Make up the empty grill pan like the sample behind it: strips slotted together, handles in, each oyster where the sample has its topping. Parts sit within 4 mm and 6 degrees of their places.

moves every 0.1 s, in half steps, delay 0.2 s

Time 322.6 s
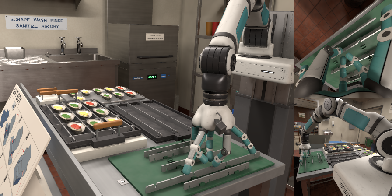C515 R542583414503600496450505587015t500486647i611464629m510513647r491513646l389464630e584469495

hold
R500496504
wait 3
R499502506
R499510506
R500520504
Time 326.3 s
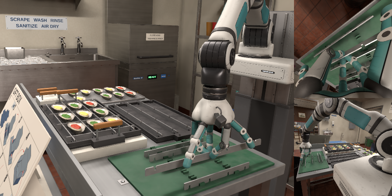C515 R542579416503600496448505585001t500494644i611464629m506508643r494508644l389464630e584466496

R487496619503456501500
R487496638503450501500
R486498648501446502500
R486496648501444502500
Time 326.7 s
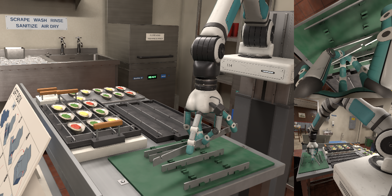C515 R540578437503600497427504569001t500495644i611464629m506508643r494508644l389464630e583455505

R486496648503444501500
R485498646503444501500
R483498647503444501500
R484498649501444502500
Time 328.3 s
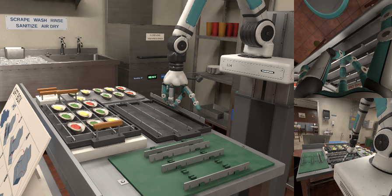C515 R531582533500600500413500451001t500495644i611464629m506508643r494508644l389464630e578430550

hold
hold
R500498500
hold
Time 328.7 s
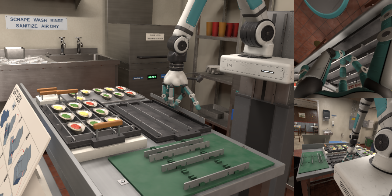C515 R531582533500600500413500451001t500495644i611464629m506508643r494508644l389464630e578430550

hold
hold
R503504501498498501500
R504510500498498504500
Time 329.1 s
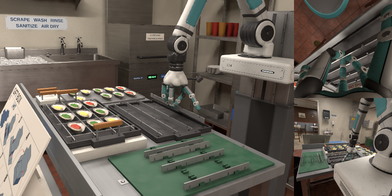C515 R531582533500600500413500451001t500495644i611464629m506508643r494508644l389464630e578430550

R506518501496498505500
R504522500494496506500
R503522501
R504518502
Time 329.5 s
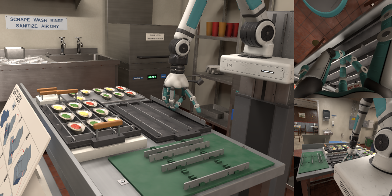C515 R532585533498600498414497450001t500495644i611464629m506508643r494508644l389464630e577431549

R502512503
R501508502
hold
hold
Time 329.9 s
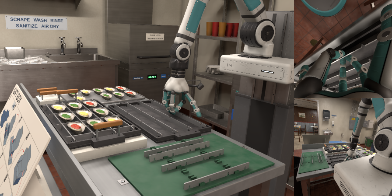C515 R532589533496600497414495449001t500495644i611464629m506508643r494508644l389464630e574433548

Rt500493504m504505500r496506500
Rt500489506m505507500r495507500
Rt500484508
Rt500481509m505507499r495507499
Rt500479509m502503499r498502499
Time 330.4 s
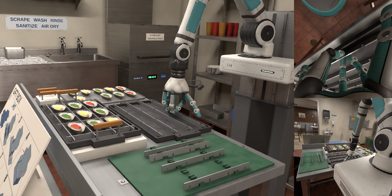C515 R532589533496600497414495449007t500494644i611464629m508511643r492511643l389464630e574434548

Rt500479509m500501500
Rm499499500r501499500
Rt500482506
Rt500484504
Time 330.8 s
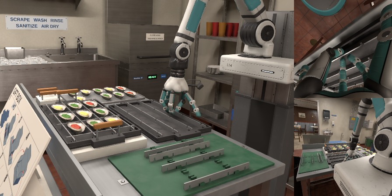C515 R531588532496600497414495449018t500489648i611464629m511517642r488516642l389464630e574433548

Rt500487502
Rt500490500
Rt500494500
Rt500497501
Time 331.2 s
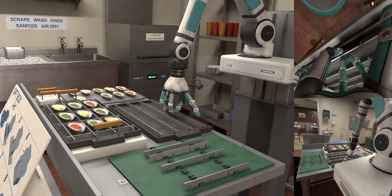C515 R531588532496600497414495449017t500488647i611464629m511516642r489515642l389464630e574433548

Rt500499504
Rt500505502
R504496502t500510500
R501486502t500507500
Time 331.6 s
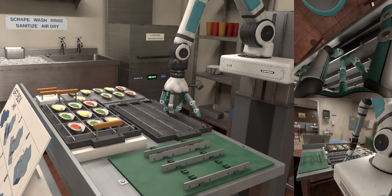C515 R531589532496600497414496449016t500489645i611464629m511516642r489515642l389464630e574434548

R500468500t500503501
R498456497500502500500t500499500
R497464483500510500500t500495500
R497480464500520500500t500494500m500499502r501499502
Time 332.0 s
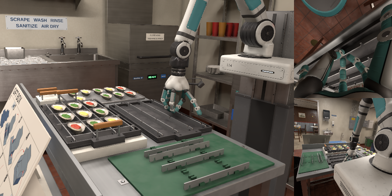C515 R532586533497600497414496449013t500494648i611464629m511516642r489515642l389464630e576432549

R494492433501536497500t500496500m499497502r502498502
R492496404501550497500t500499499m498496501r502497501
R491498383501562497500t500501499m499498502r501498502
R490500374500568496500m500499502
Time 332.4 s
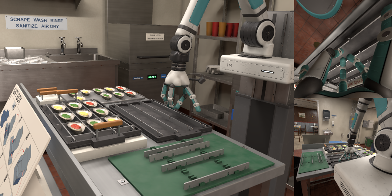C515 R531581524497600498407497463016t500489647i611464629m511515644r489515644l389464630e580430546

R489500368499572494500m500500502r500500502
R487498365497574495500
R488498364498576497500
R488498364498576497500
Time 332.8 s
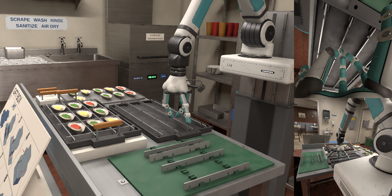C515 R528581497500600500401500512013t500490646i611464629m510513646r490513646l389464630e578437533

R488498366495574496500
R488498374493570497500
R490498396494558499500
R491498421497546499500
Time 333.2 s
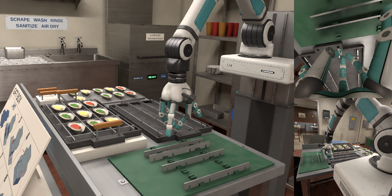C515 R525581467502600499422503563012t500490646i611464629m510513646r490513646l389464630e575447519

R494502452497530499500
R498508478497514499500
R500506496
hold
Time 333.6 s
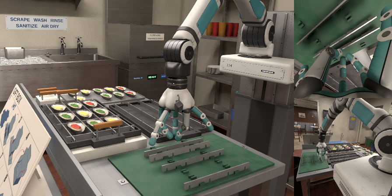C515 R523581448503600497449504586012t500490646i611464629m509513646r490513646l389464630e574455511

hold
hold
hold
hold
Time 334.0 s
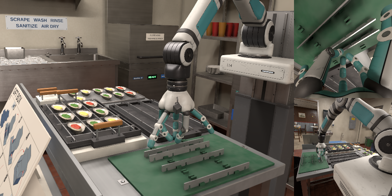C515 R523582447503600496450505587012t500490646i611464629m509513646r490513646l389464630e574456510

hold
hold
Rt500496500
hold
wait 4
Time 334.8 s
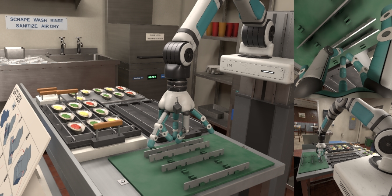C515 R523582447503600496450505586015t500486646i611464629m509513646r490513646l389464630e574456510

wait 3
R500502504
R501508506
R503520505
R502528503
R501524502
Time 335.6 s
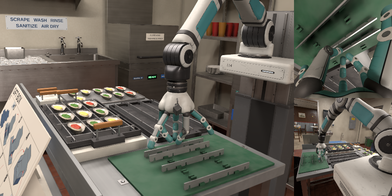C515 R523584448503600496450505586015t500486646i611464629m509513646r490513646l389464630e574457510

R499514503
R499504503
hold
hold
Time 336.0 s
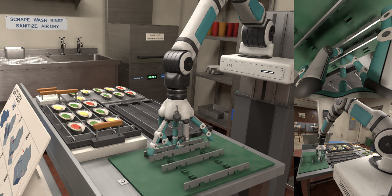C515 R523589448503600496450505587015t500486646i611464629m509513646r490513646l389464630e573459509

Rm500501501r500501501
hold
Rt500510498m495493499r505494499
Rm490487490r510487491
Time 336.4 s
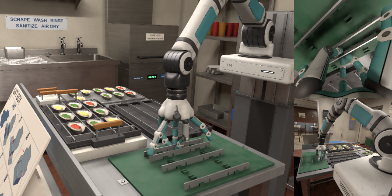C515 R523589448503600496450505587014t500486646i611464629m509513646r490513646l389464630e573459509

hold
Rt500506498m493490491r508490491
Rt500510495r507493493
Rt500514493m493493494
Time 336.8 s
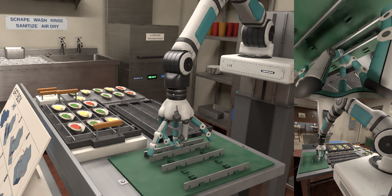C515 R523589448503600496450505586001t500491647i611464629m506506643r494506643l389464630e573460509

Rt500517490
Rt500518488
Rt500519486
Rt500519484
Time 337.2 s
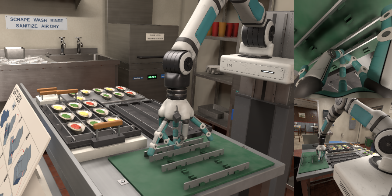C515 R523589448503600496450505587001t500493647i611464629m506507643r494507643l389464630e573459509

Rt500519484
Rt500519484
Rm494491493
R499494503t500520485
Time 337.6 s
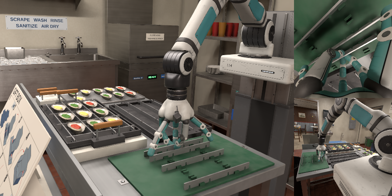C515 R523589448503600496450505586001t500494645i611464629m506508643r494508643l389464630e573460509

R499488503t500520486
R499472503
R500450504
R500432507
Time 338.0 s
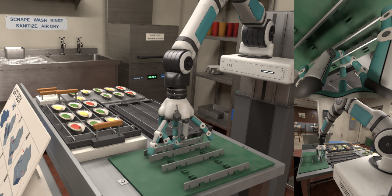C515 R523588448503600496450505586001t500494645i611464629m506508643r494508643l389464630e573459509

R498426515
R492436536
R481456564
R469476594
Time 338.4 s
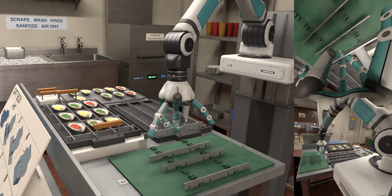C515 R522574450502600495450505586001t500495645i611464629m506508643r494508644l389464630e576452513

R463490619503502501500
R460496633
R459498639
R457498640503500501500
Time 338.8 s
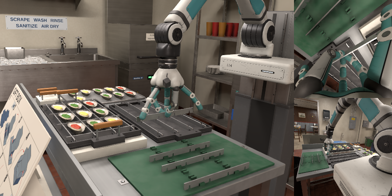C515 R516570471502600496451504587001t500495645i611464629m506508643r494508644l389464630e575443524

R457498640
R459500639504500502500
R459504639
R456510638
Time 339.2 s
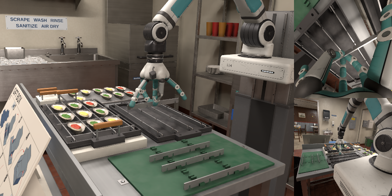C515 R507570502502600497451503587001t500495645i611464629m506508643r494508644l389464630e573438537

R456520638503500501500
R458530637
R460534633504500502500
R464532621
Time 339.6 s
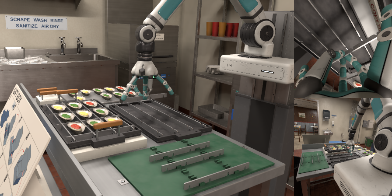C515 R498573531501600498451502587001t500495645i611464629m506508643r494508644l389464630e568438550

R470526599
R479520569
R491510539
R496502517
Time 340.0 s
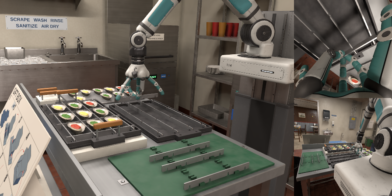C515 R491580556501600499451501587001t500495645i611464629m506508643r494508644l389464630e561442560

hold
hold
R503498501501502502500
R503498501
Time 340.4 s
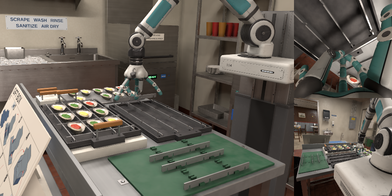C515 R490581559500600499451501587001t500495645i611464629m506508643r494508644l389464630e559444563

hold
hold
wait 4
R503504498497500499500
R502512496496500498500
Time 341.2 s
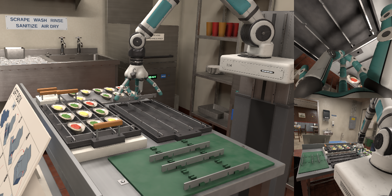C515 R490581559500600500451500587001t500495645i611464629m506508643r494508644l389464630e559444563

R503520498496500498500
R503524498
R503522498497500499500
R502518499
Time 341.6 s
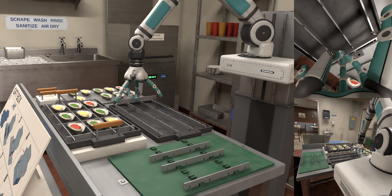C515 R490584558501600498451502587001t500495645i611464629m506508643r494508644l389464630e558445563

R501514502
R501508502
R503502501
hold
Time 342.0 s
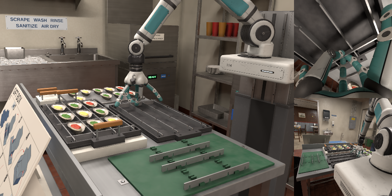C515 R490589558502600497451504587001t500495645i611464629m506508643r494508643l389464630e555448563

hold
Rt500490502m503504500r497505500
Rt500488500m505507500r495507500
hold
Rt500490500m504506500r496506500
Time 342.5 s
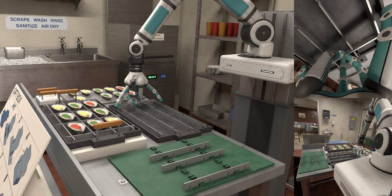C515 R490589558501600497451504587002t500494645i611464629m506509643r494509643l389464630e555448563

Rt500498502m501502502r499501502
Rt500502502m500500502r501498502
Rm496495501r504493500
R501500502t500506500m497495501r503495501
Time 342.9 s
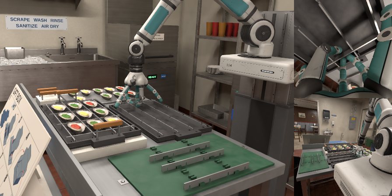C515 R490589558501600497451504587021t500481645i611464629m511515643r490515643l389464630e555448563

Rt500508499m499498501r501499501
Rt500510497m501501500r498503501
Rt500506497r497504500
Rt500500499m501502500r498503500
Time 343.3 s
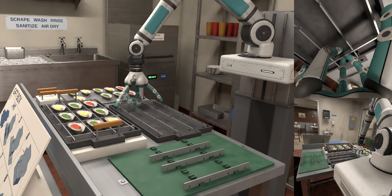C515 R490589558501600496451504587012t500486647i611464629m508511645r492511645l389464630e555448563

Rt500495501m501502501r498504501
R503492501t500494502m501502502r498504503
R503480501m502503502
R502458499m501501501r500500501
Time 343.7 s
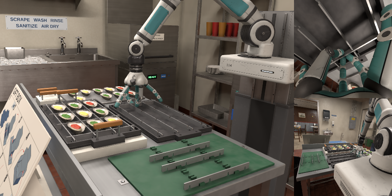C515 R490589558501600497451504587012t500490645i611464629m509512645r490513645l389464630e555448563

R502442496m500499500r501498500
R507444484m499499500r502497499
R514458465
R524476433
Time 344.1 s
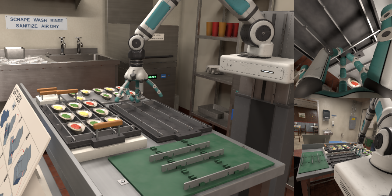C515 R490581558501600497451503587018t500486647i611464629m511514646r489515647l389464630e559444563

R534490403
R541498380
R545498368
R548498362
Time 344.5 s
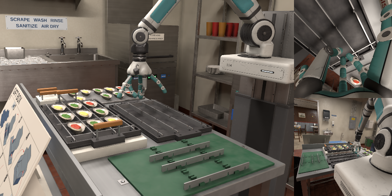C515 R495576544501600497451503587016t500486647i611464629m510514646r490514647l389464630e564440557

R548498362497498499500
R547500363
R547500363
R547498363
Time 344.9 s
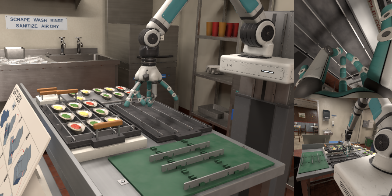C515 R504576514501600497451503587016t500486647i611464629m510514646r490514646l389464630e568439543

R547498363
R547500363
R547504363496500498500
R546512366
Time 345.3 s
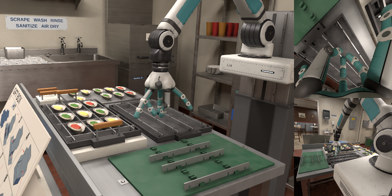C515 R513576484501600497451503587016t500486647i611464629m510514646r490514646l389464630e572442529

R543518372
R538522394
R528522419
R515514453
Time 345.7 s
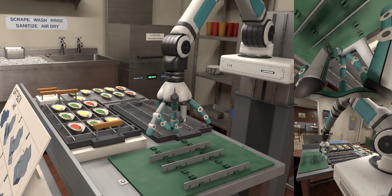C515 R523579454502600496451504587016t500486647i611464629m510514646r490514646l389464630e575451514

R508506479
hold
R501498502
R499498503
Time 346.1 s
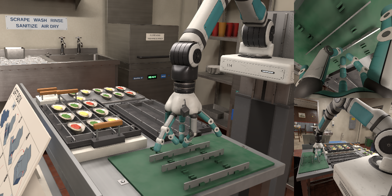C515 R527582441502600496451505587016t500486647i611464629m510514646r490514646l389464630e576457507

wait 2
R499504503
R499510503500498500500
R499520503
R500528504
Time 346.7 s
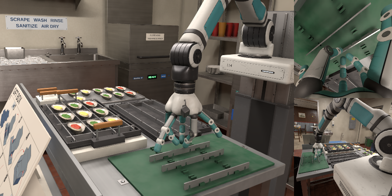C515 R527583441502600495451505587016t500486647i611464629m510514646r490514646l389464630e576458507

R500524504
R499514503
R501504502
hold
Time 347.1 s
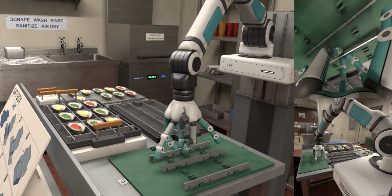C515 R527588441503600496450505586016t500486647i611464629m510514646r490514646l389464630e575461506

Rm501499501r500500501
hold
Rt500510497r499500501
Rt500510498m491487492r509487492
Rm490486490r509486490
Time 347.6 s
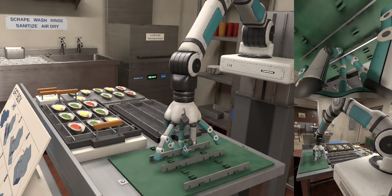C515 R527589441502600496450505586014t500486647i611464629m509513647r491513647l389464630e575461505

Rt500504499
Rt500506497
Rt500509495
Rt500512493r507492493
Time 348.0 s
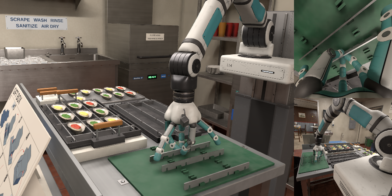C515 R527589441503600496450505586001t500492646i611464629m506507644r494507643l389464630e575461505

Rt500514492
Rt500515491
Rt500516490
R499498503t500516489
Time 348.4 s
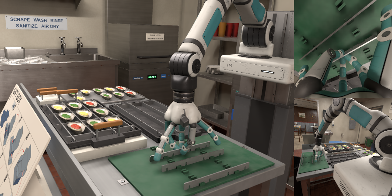C515 R527589441503600496450505586001t500493646i611464629m506507644r494507643l389464630e575462505

hold
Rt500516488
hold
R499490503
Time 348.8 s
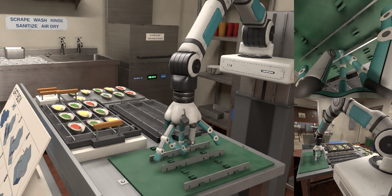C515 R527589441503600496450505586001t500494646i611464629m506508644r494508643l389464630e575462505

R500480504
R500456504
R500436512
R494426532
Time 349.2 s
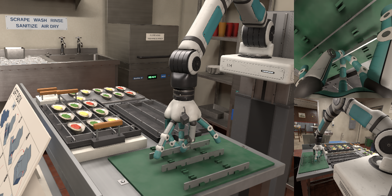C515 R527586441503600496450505586001t500494645i611464629m506508644r494508644l389464630e575460506

R485430556
R476450590
R469472618503502501500
R467486636
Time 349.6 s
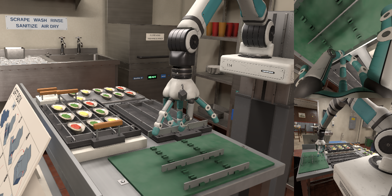C515 R525572449502600495450505586001t500494645i611464629m506508644r494508643l389464630e578450513

R464494640503500501500
R464502643504500502500
R463508645
R463516645503500501500
